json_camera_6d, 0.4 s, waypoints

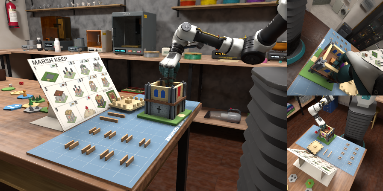R 123 -55 977, -4 96 27, -54 21 -82, 7, tips 14 35 124, 23 56 126, 6 57 125, -10 43 56, -22 42 51. Base. Camera 357, 0 -96 -27
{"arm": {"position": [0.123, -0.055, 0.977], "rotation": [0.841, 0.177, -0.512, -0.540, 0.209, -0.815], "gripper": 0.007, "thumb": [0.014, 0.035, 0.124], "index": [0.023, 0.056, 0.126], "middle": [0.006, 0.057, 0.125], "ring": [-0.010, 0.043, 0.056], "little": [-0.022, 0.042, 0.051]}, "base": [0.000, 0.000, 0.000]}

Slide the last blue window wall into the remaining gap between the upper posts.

{"arm": {"position": [0.123, -0.068, 0.973], "rotation": [0.841, 0.177, -0.512, -0.540, 0.209, -0.815], "gripper": 0.014, "thumb": [0.015, 0.030, 0.124], "index": [0.023, 0.061, 0.126], "middle": [0.006, 0.062, 0.125], "ring": [-0.010, 0.043, 0.056], "little": [-0.021, 0.041, 0.051]}, "base": [0.000, 0.000, 0.000]}
